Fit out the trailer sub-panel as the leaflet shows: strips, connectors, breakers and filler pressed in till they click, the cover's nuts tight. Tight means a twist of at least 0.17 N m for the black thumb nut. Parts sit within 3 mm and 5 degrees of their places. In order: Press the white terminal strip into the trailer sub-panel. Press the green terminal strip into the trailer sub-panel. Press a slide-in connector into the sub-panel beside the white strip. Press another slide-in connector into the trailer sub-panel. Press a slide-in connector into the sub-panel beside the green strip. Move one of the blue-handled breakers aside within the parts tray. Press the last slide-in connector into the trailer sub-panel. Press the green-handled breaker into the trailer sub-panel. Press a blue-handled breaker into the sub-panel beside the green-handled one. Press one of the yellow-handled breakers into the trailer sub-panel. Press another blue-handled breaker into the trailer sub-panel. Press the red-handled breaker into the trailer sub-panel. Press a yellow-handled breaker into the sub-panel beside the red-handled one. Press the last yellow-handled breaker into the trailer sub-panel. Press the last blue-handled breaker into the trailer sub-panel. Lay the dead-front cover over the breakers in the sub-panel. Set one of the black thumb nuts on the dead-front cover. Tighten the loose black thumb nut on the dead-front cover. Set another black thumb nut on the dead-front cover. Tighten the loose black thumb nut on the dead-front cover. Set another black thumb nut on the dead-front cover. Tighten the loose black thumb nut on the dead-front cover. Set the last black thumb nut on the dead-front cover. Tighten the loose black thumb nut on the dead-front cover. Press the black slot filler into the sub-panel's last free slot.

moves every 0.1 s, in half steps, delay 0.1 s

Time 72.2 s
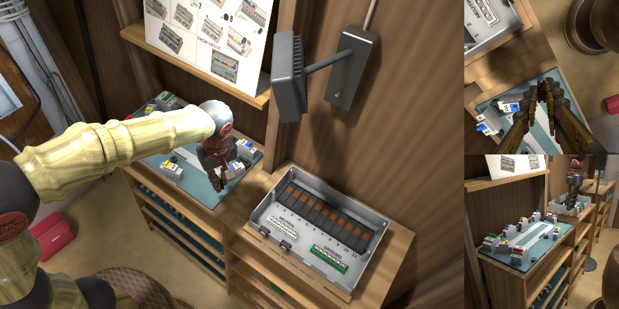C553 R494699374499600508412503452013e423594301

R586502427496482498500
R584502426498482499500
R584504426498482499500
R584502426498482499500
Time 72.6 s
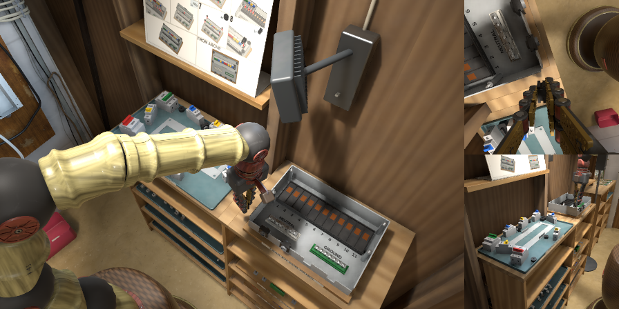C553 R510700360498600507418502443013e428594302

R586504427496482498500
R586504427496482498500
R585504429498484499500
R581504433497484501500
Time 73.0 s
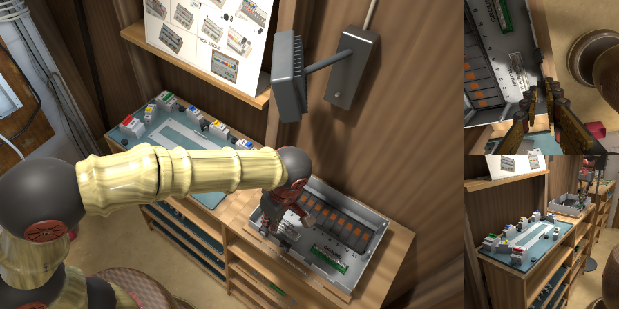C553 R530701342496600507428502431013e442596304

R574506439497486501500
R562506448498488499500
R548506457498490499500
R536508469498492499500
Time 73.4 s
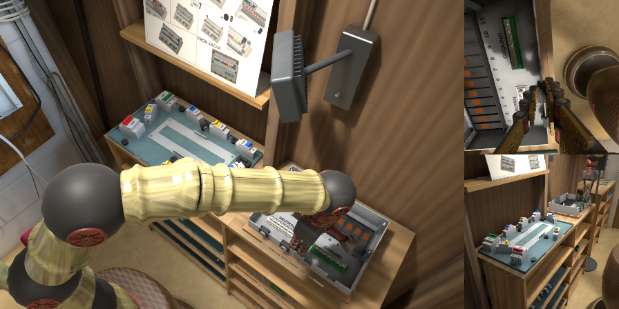C553 R545703330494600506435501424013e453600303

R523512480498494499500
R513508488
R503502495
hold
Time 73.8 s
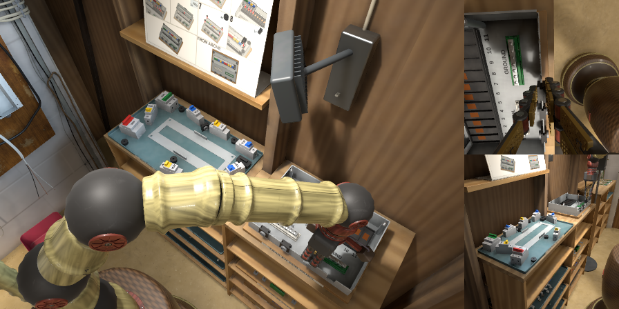C553 R550705326494600505438500421013e457601303

hold
hold
hold
hold
R495496502
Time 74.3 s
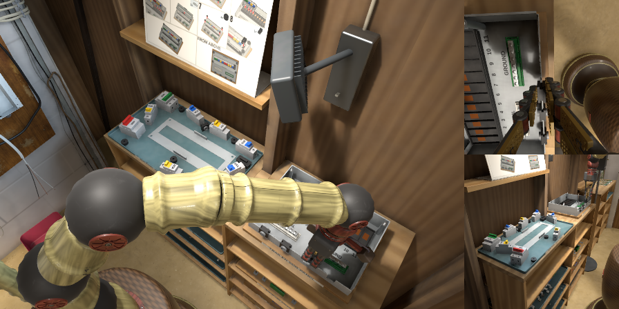C553 R550705326494600504438500421013e457601303

hold
hold
hold
R497498501498500495500
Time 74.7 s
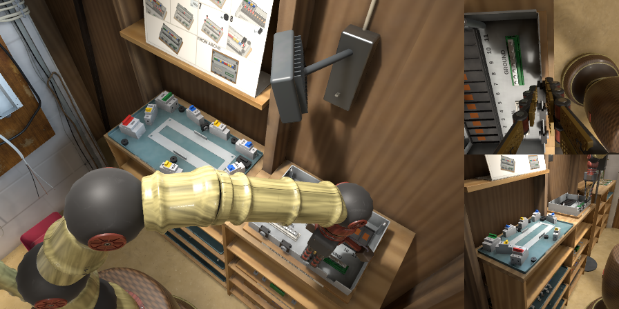C553 R549705326494600504438500421013e456601303

R497500501497500492500
R493500501494500490500
R495502502493500487500
R495502502494498490500
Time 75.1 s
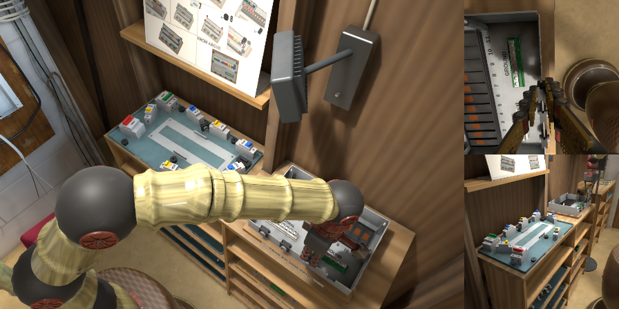C553 R549706327500600501438501422013e454600303

R496500500495500493500
R498502499
R498504499
R498504499
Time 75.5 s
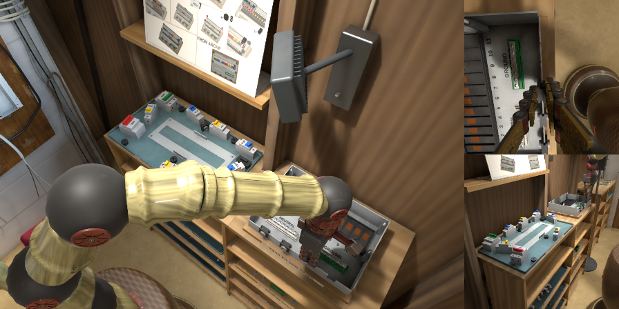C553 R549707327504600498438501421013e451600304

R496502500
R495500502502500501500
R495498502504500502500
R496500498505500507500
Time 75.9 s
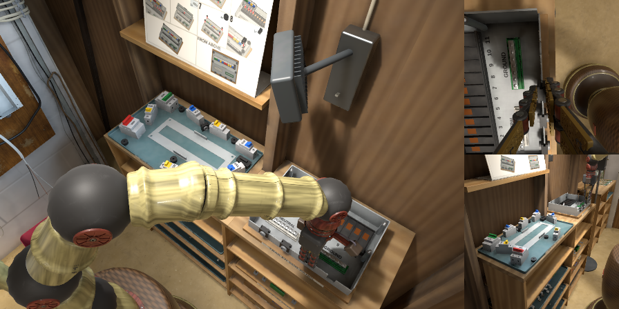C553 R549709327504600499438502421013e451600304

R499502497508500511500
R502504496510500512500
R502508496509500509500
R499512497
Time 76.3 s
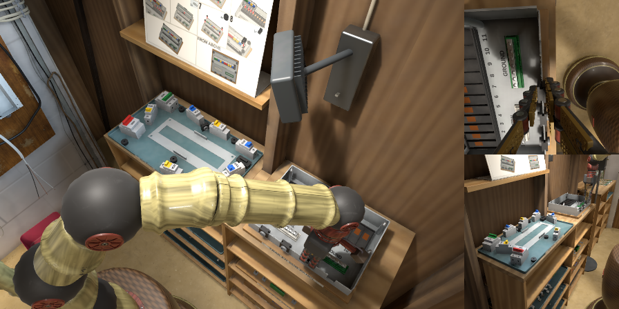C553 R549709327496600505438502422013e455601303

R497514501
R496512500
R496518500
R497516501
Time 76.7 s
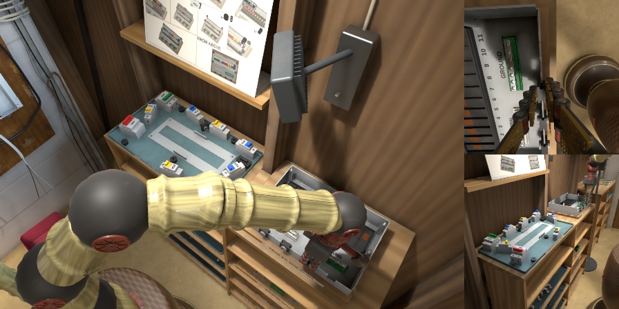C553 R550713326496600506438502422013e458602303

R497518501
R497520501
R497522501
hold
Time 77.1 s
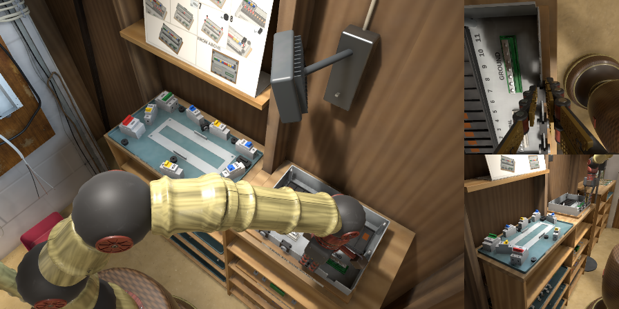C553 R550714326495600506438502422013e459603304

hold
R496506500
R496500500
R496498500
R496496500
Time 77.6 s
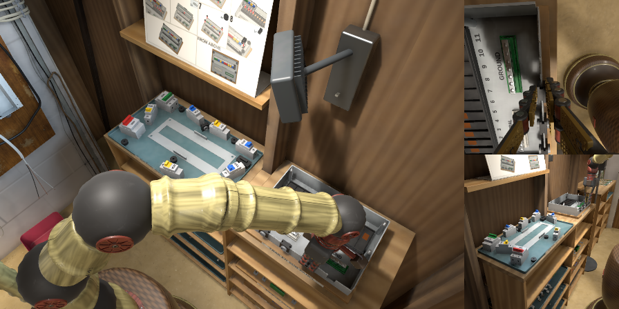C553 R550714326495600506438502422013e459603303

R496496500500500500500
hold
hold
R497494501
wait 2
R498492499500500500540
R498492499500500500540
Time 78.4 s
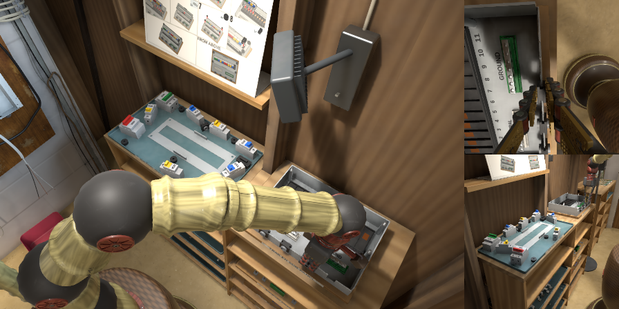C553 R550714326495600506438501422013e458603304

R498494499500500500540
R498494499501500498540
R498494499501500498540
R496496500500500500539
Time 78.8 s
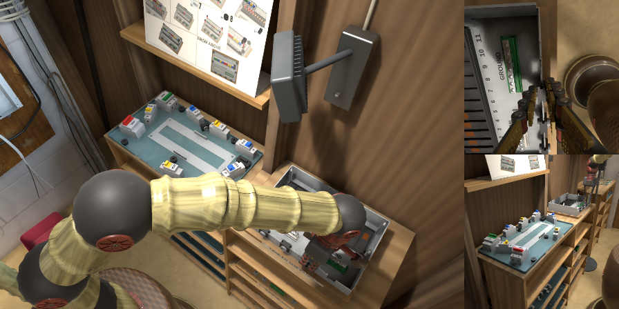C553 R550714326496600506438502421019e458602303

hold
hold
R498496499
hold
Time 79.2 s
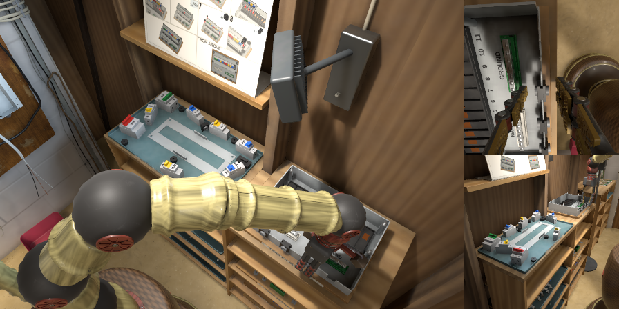C553 R550714327495600506438502421055e458602304

hold
hold
R498488499
R498472499
R489460508501504498500
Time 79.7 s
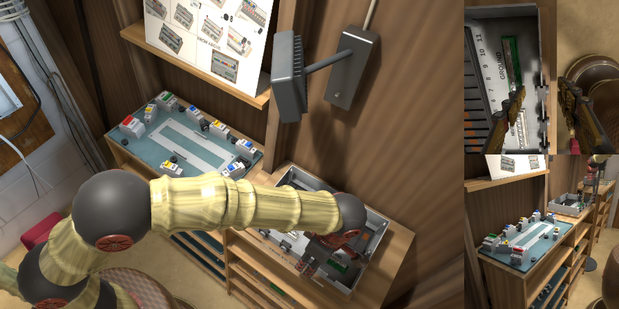C553 R550711326495600506438501421055e458602303

R475458528501512498500
R458464553504520497500
R446476571504526496500
R437482580504528496500
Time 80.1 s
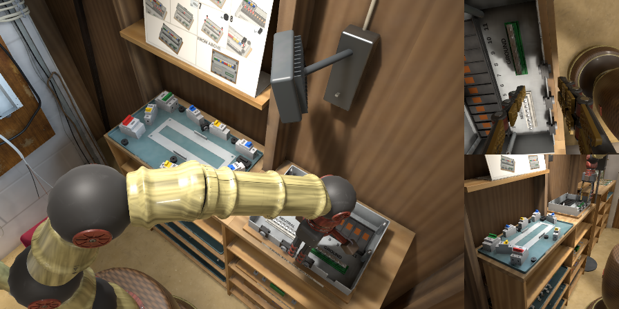C553 R542705337499600508428505431055e448598304

R435486584506530496500
R434488586509532496500
R433490587509534496500
R433490587508532497500
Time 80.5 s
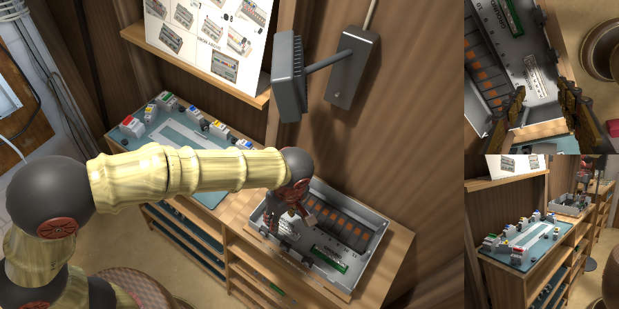C553 R528703356505599512414510450055e437596305

R433490587510532498500
R433492587510532498500
R434492586510532498500
R434492586512532499500
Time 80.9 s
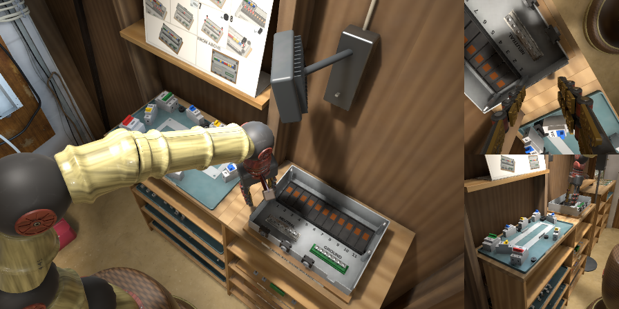C553 R514702375510598515405514473055e429595305

R435492588512530499500
R433492587512530499500
R436492586513532500500
R436492586513532500500
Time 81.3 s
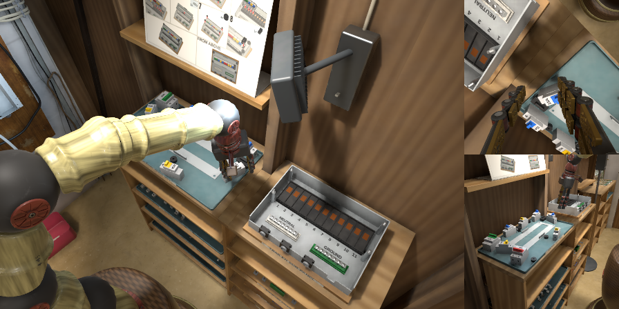C553 R502700392516597519402517495055e426595306

R435492588513530502500
R435494588513530502500
R436494586514530503500
R438492587515530501500
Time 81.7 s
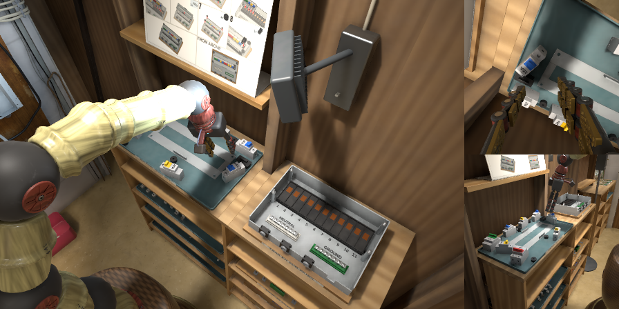C553 R488700411521595522403516519055e425595310

R438492587515530501500
R437492589514528503500
R438492587516528504500
R438494587516530504500
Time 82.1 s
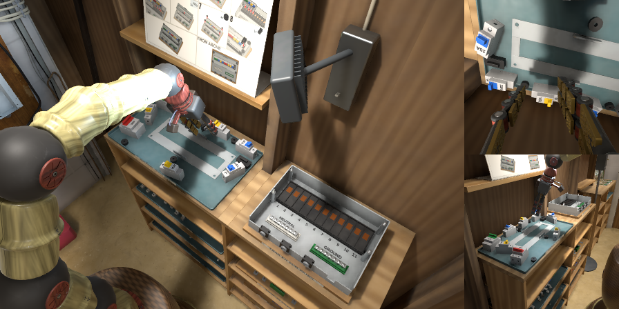C553 R473698433526593526412512545055e424597321

R439494586516528504500
R443496581514526503500
R451496574514524503500
R460498565513520502500
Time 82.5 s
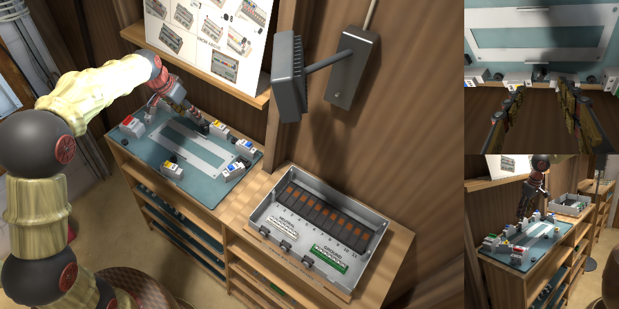C553 R460698451531591529423506563055e422601333

R468502554512516504500
R478506538510510503500
R490510524506506501500
R498506513
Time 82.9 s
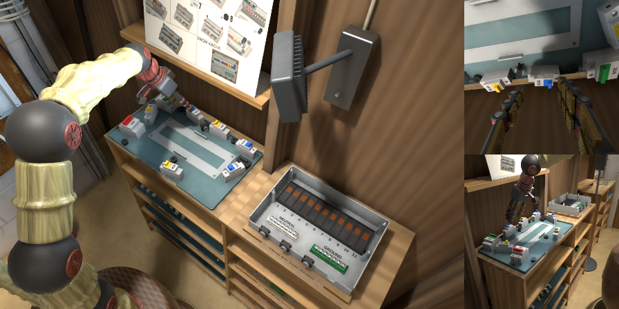C553 R456700460533589531429501570055e421603339

R500502504
R501498498
hold
hold
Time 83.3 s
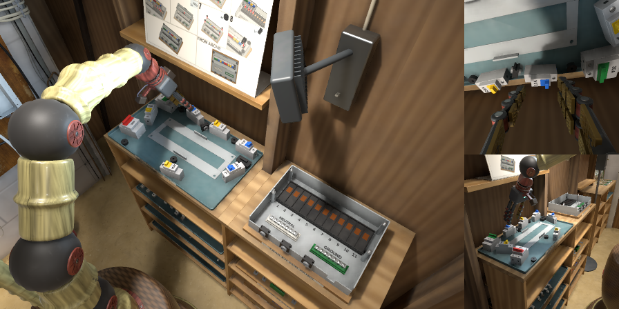C553 R455701462533589532429501571055e421604341

hold
hold
R502496496
R503496495
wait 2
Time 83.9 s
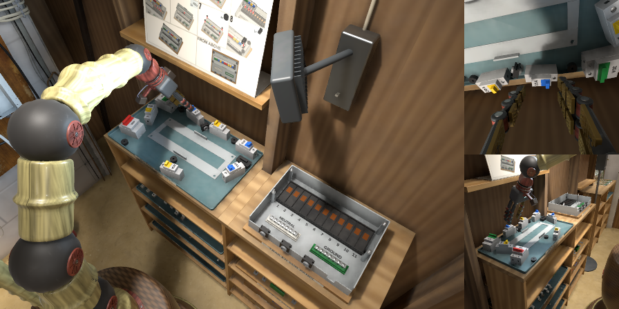C553 R456701461532589532429501571055e421604340

hold
R505510503
R510522507500502500500
R514534512
R516538513
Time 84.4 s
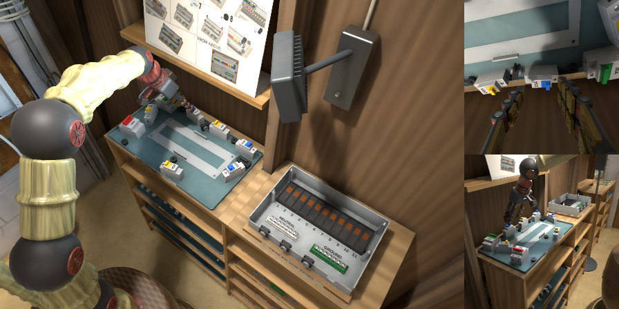C553 R457704462533589532430501571055e421605342

R515538510
R513532509
R510522507
R506516505
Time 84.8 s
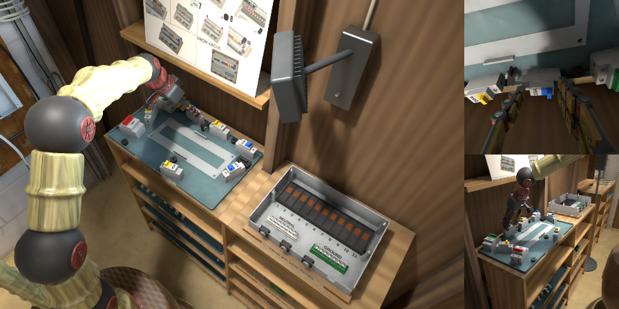C553 R460712465533589531430501571055e423609348

hold
hold
hold
hold
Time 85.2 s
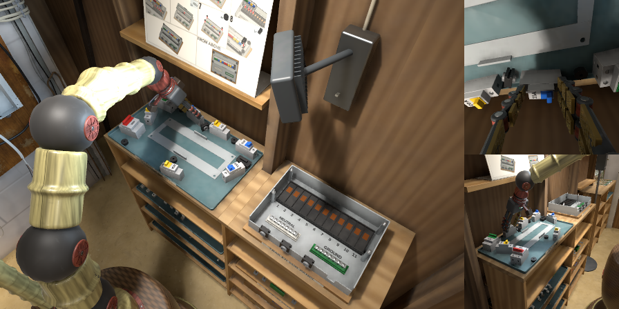C553 R461715466533589531430501571055e423610349

R501498498500500500478
hold
hold
hold
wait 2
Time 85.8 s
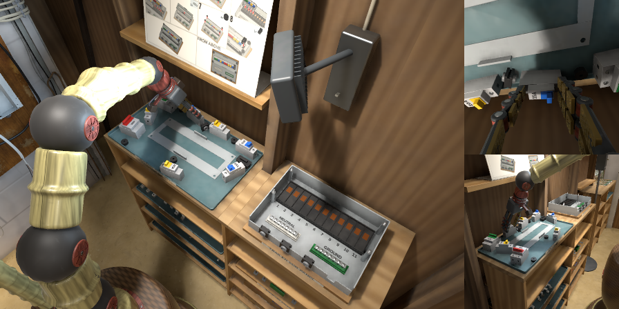C553 R461715467533589531430501571054e423610349

hold
hold
hold
hold
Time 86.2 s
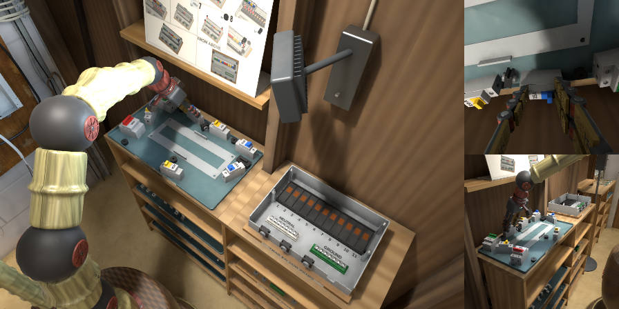C553 R461715466533589532430501571044e423610349

R500494496
R496484491
R489472486
R477462470
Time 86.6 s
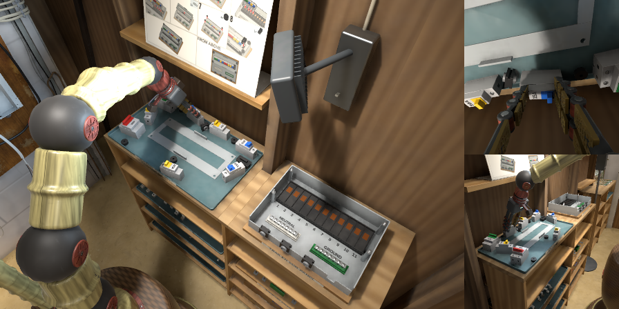C553 R460714466533589531430501571043e423609348

R466464456
R455472439
R447480428500500500500
R443488422
